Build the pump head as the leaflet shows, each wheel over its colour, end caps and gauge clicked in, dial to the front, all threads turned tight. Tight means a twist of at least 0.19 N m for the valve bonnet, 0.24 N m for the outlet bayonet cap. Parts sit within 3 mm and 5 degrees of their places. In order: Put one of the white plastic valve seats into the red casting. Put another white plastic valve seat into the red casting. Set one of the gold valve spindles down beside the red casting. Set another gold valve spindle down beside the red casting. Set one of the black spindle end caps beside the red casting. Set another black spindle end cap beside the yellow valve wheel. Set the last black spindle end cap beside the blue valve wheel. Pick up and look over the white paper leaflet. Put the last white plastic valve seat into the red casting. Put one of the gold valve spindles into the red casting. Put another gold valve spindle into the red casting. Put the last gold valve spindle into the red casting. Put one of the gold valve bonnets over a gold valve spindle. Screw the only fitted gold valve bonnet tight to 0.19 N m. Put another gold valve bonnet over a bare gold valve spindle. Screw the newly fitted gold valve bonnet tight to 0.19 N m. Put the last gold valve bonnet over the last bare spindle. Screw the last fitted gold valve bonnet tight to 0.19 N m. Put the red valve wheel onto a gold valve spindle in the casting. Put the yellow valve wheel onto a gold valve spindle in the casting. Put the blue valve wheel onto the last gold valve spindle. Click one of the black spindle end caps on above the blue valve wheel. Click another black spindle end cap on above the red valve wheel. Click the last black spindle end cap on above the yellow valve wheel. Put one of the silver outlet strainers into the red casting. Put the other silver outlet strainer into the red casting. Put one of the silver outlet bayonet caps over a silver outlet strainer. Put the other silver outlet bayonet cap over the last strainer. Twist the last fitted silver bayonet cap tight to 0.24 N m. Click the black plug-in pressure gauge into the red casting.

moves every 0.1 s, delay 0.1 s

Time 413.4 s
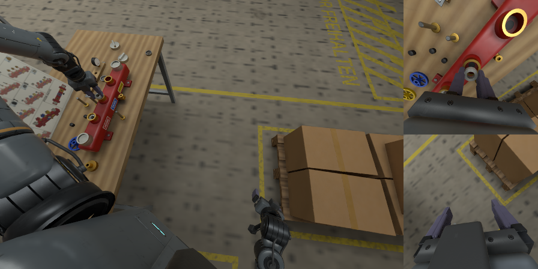C568 R577682243528588538580500441094e536640135 L368657365495600498591506540029e390532313 E537569

L497504504497500507500
L498504502498500504500
L500504501
L502503501
L503502501501500499500
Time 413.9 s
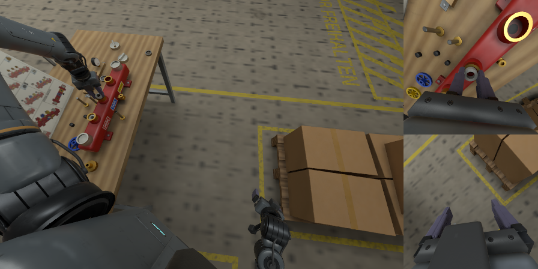C568 R576682243528588538580500441094e535640135 L367659366488599495591513540029e393535316 E537569

L502502501503500494500
L500503500504500489500
L500502500503500491500
hold
L501500500
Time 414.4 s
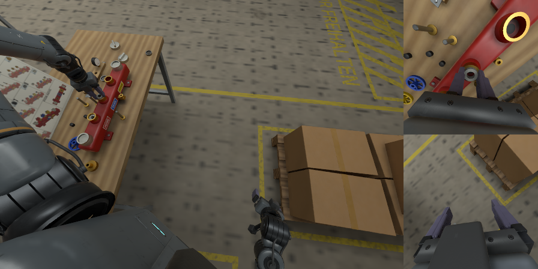C568 R577682243528588538580500441094e535640135 L368660366500600500591500540029e387536312 E537569

hold
L501500500500500500515
hold
hold
hold
hold
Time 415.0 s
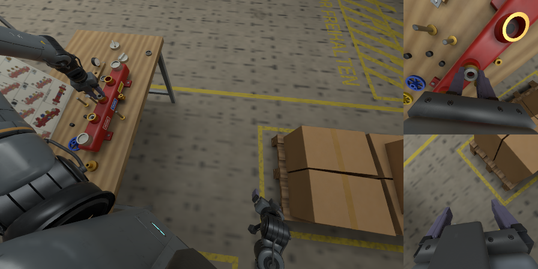C568 R577682243528588538580500441094e535640135 L368660366500600500591501540044e387536312 E537569

hold
L499498500
L499490500
L500480500
L500467500
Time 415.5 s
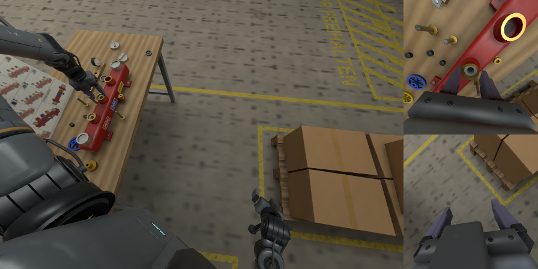C568 R577682243528588538580500441094e535640135 L368655366500600500591500540044e388532311 E537569

L500460500
L500465500e509475491
L500475500
L500487500
hold
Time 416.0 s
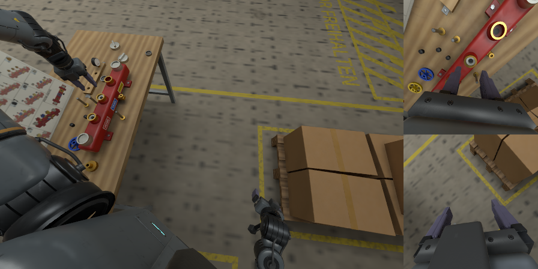C568 R577682243528588538580500441094e535640135 L368640366500600500591500540044e391522306 E537569

hold
hold
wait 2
B502498497
B508491488
B516480475
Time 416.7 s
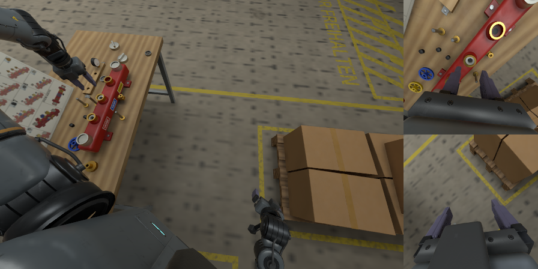C568 R578683242528588538580500440094e537640135 L370639368499600500592501539044e394522308 E537569

B524470462
B530462452
B534456445
B536452440
B537451439
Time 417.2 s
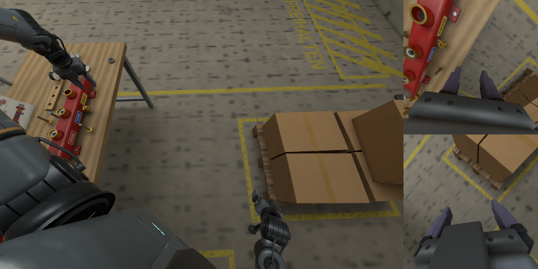C569 R582685235530588537577500436094e535643129 L380642369500600500594501535044e400524308 E537569

B536453441
B532457447
B527464455
B521473465
B514483477
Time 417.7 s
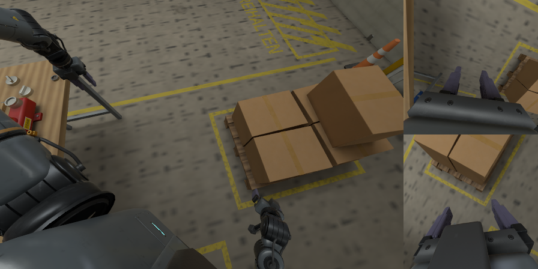C570 R577685236530588537578500437094e530643130 L374643368500600499593501536044e394525308 E537569

B506493490
hold
hold
hold
hold
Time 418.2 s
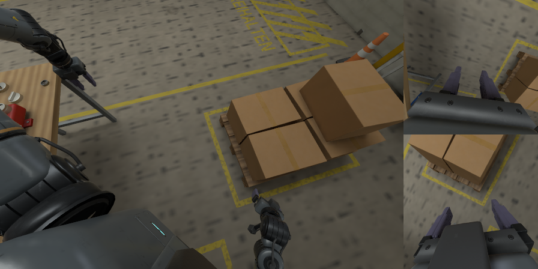C569 R573683242528588538580500440094e531640135 L365640367499600500592501540044e388522308 E537569

hold
L500500500
hold
hold
hold
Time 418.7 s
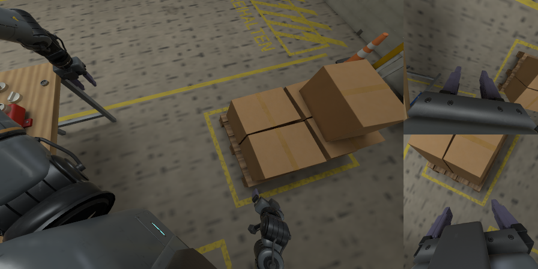C569 R573683242528588538580500440094e531641135 L365640367500600500592501540044e388522308 E537569

E501499
E515492
E543478
E577460
E607444
E624435
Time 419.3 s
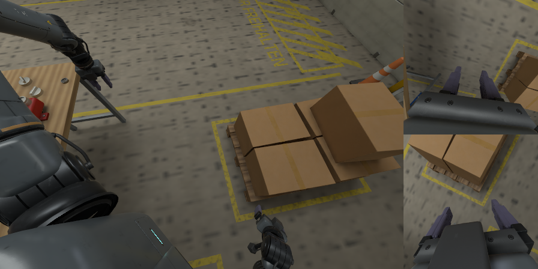C566 R574678235532588535573500432094e521636133 L380636381500600500595501530044e396518319 E549563

E626434
E613441
E584456
E549474
hold
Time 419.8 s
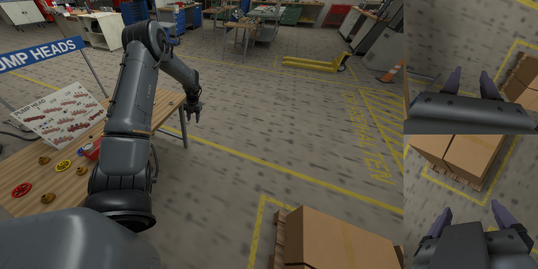C547 R560691186547588509519500402094e457649135 L490648418499600500595501468044e467530359 E583545

hold
hold
hold
hold
hold
L488501500496506502500
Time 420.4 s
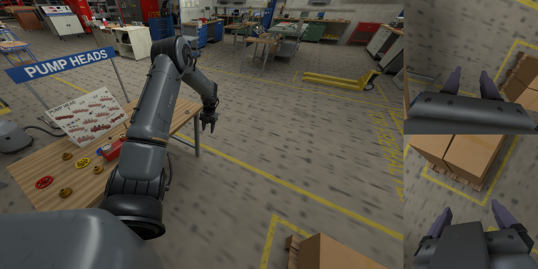C543 R555693176547588503507500400094e447650138 L514650415499600500590501457044e484532359 E586543

L473502501492512505500
L458506502488518508500
L446510503485524511500
L440513504484527514500
L438514505485527516500
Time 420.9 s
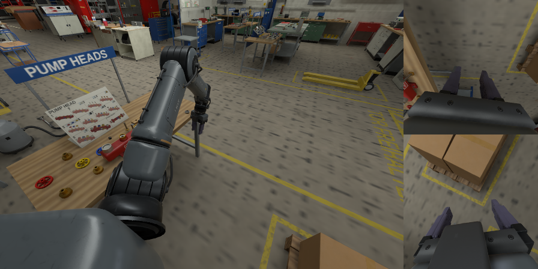C543 R555693176547588503507500400094e447650138 L490654416478596481568501426044e491540361 E586543

L437515507487527517500
L437515508489528519500
L437515508492528520500
L440515509494527520500e522537499
L448514509497524518500e503527504
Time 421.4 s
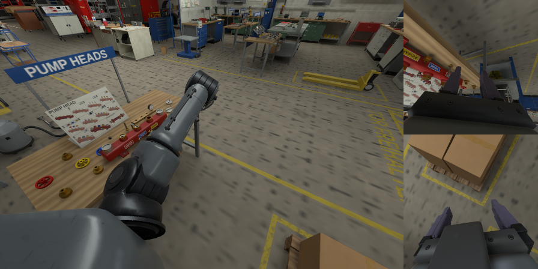C543 R555693176547588503507500400094e447651137 L455662421437576486522500402044e506561362 E586543

L456512509499521515500e485518510
L460511509499519515500e472518513
L458512509501520516500e462521516
L454513509503522518500e450524516
Re499500500 L457514509503522517500e445527513
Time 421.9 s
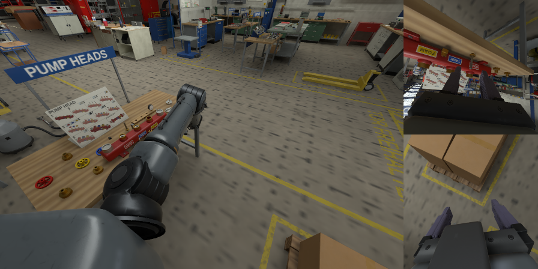C543 R555693176547588503507500400094e446651138 L431670426417554515482501402044e488573370 E586543

L465512508503518514500e444526507
L472511508504516512500e439528503
L473511507505515511500e440530497
L475514506505515510500e452531493
L480516505505514509500e469530492
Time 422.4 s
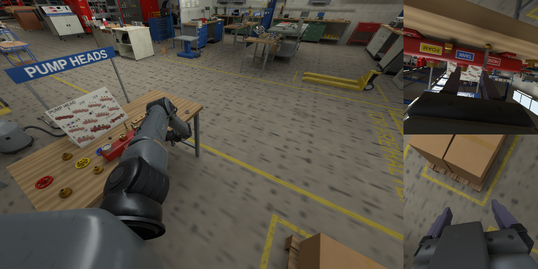C543 R555693176547588503507500400094e446650138 L414676431416532544453499412044e458588370 E586543

L491513503504509506500
L500506502502504502500
hold
hold
L500492500
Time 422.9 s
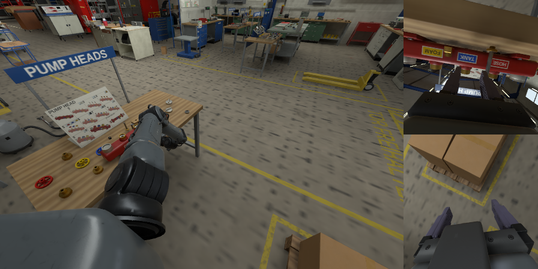C543 R552691177547588503507500400094e443649138 L409678432419526552446500416044e451592370 E586543

L499482499e524475508
L499471499500501499500e544461510
Re500499500 L495462497e552456506
Re500500501 L485460491e543460501
L474465485e525467498
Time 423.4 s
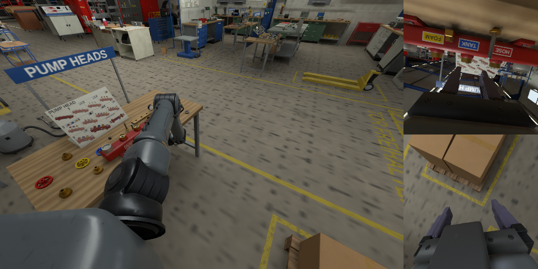C543 R555693176547588503507500400094e447651138 L409664429420527553445500416044e474575372 E586543

L465482481
L461500479
L463516478500500501500
L468528480
L474535485
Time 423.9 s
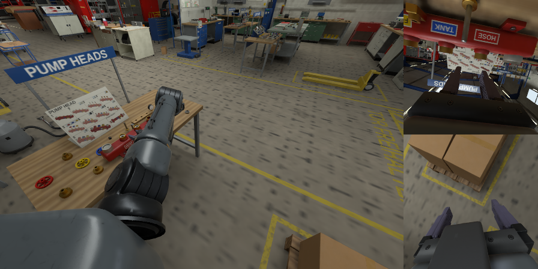C543 R555693176547588503507500400094e446651138 L389665419419526553445500416044e469577372 E586543

L479537489
L487533492500501500500
L494526495
L499514499
hold
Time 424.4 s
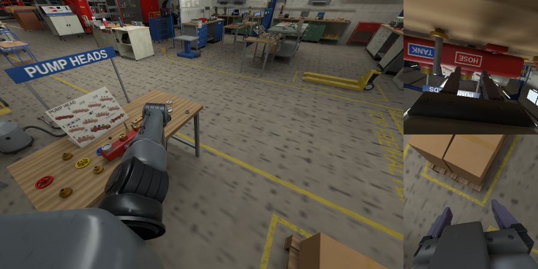C543 R555692176547588503507500400094e447651138 L383681415419526553445500417044e456590370 E586543

L501500501
hold
L500498500
L500490500
L500479500
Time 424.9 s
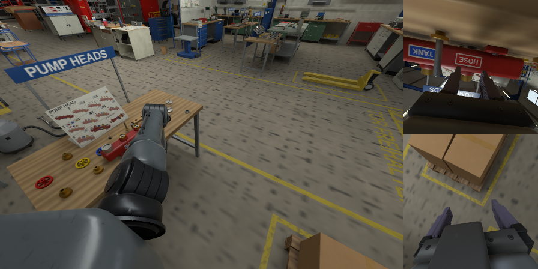C543 R555693176547588503507500400094e446651138 L383679415420526553445500417044e458588370 E586543

L500467501
L500458501
L500454500e534465502
L500452500e530464499
L500452500e527464497
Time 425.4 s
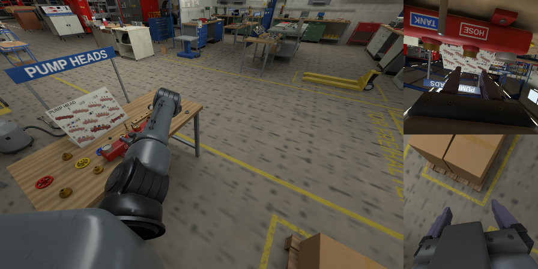C543 R555693176547588503507500400094e446650138 L383657415420526554444500417044e473571372 E586543

L499452500
L500453500
L500456500
L500467500
L500481500
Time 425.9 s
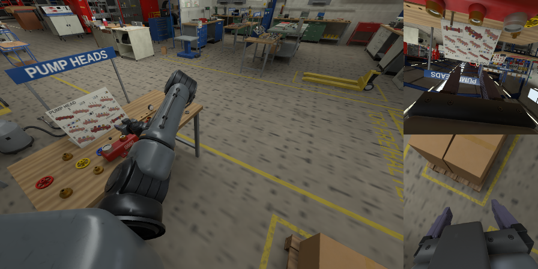C543 R555693176547588503507500400094e446650138 L383634415420526553445500417044e487557368 E586543

L499492500
hold
hold
hold
B500501501
B499506509
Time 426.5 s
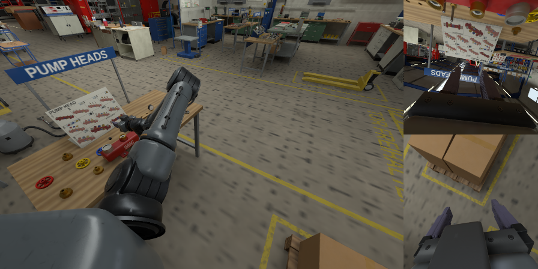C543 R555693176547588503507500400094e447650138 L383632415420526553445500417044e488556368 E586543

B498516523
B497527538
B496536552
B495543561
B494547567
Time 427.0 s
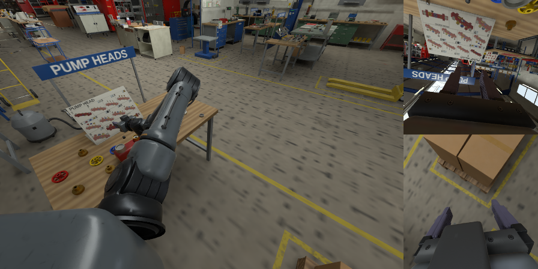C543 R556692189547588506513500401094e450649144 L369630417416526548450500413044e477555376 E586543

B494547568
B494545565
B495540557
B496532546
B498522533
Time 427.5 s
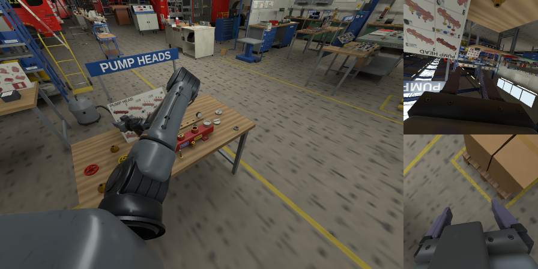C543 R552692186547588505511500401094e445649142 L369630418417526550448500414044e477555374 E586543

B499511517
hold
hold
hold
hold
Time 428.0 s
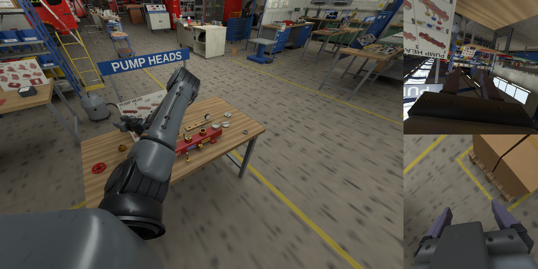C543 R551691178547588503507500400094e442648140 L379629418420526553445500417044e484554370 E586543

L500499501
hold
hold
hold
L501499500500500499482
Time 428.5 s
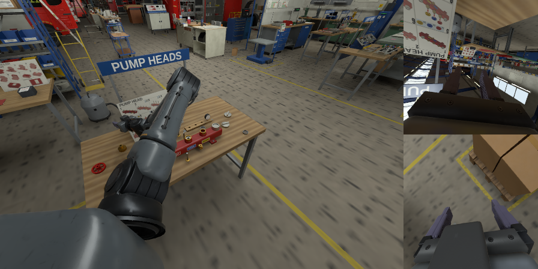C543 R551691179547588503507500400094e442648140 L378629418420526553445500417044e484554370 E586543

L506493501498498497500
L513489504496496494500
L526493509494494490500
L537501512492492487500
L543508514492492485500
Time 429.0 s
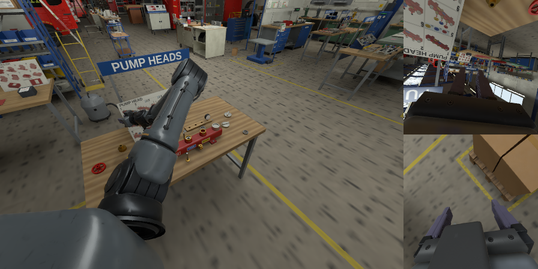C543 R551691179547588503507500400094e442648140 L389627421420542543452500412026e491543365 E586543

L544513514493492484500
L544516514493491484500
L543518514493491484500
L543519513494492484500
L543521512495492484500
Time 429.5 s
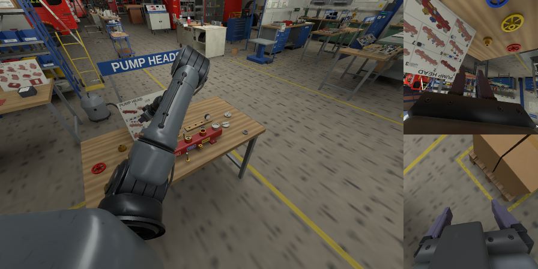C543 R551691179547588503507500400094e442648140 L414635429432569524467500406026e490536362 E586543

L542522513495491484500
L543523513495491484500
L542523513496492483500
L542524513497492483500
L542525513498492483500
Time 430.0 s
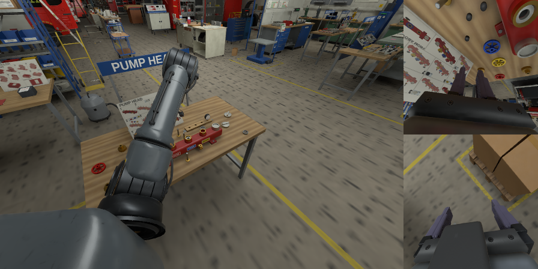C543 R551691179547588503507500400094e442648140 L437648436454588508483500401026e481540366 E586543

L542526513498492483500
L541527513498492483500
L539528513499492483500
L537530512500492483500
L534532511500492484500
